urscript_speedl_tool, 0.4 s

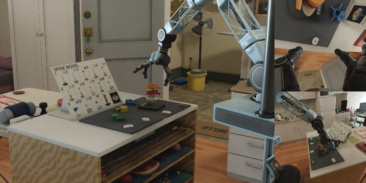R 106 488 2320, -23 95 22, -91 -29 30, 105, tips 0 -70 176, 30 124 157, 0 59 178, -30 125 157. Base. Camera 638, 0 24 97, 100 0 0

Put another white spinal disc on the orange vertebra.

speedl(in_tool([-0.011, -0.043, 0.129, 0.15, -0.06, 0.71]), a=5)
rq_move(130)
set_thumb([0.000, 0.023, 0.000])
set_index([0.000, 0.000, 0.000])
set_middle([0.000, -0.036, -0.025])
set_ring([0.000, 0.000, 0.000])
set_base([0.000, 0.000, 0.000])
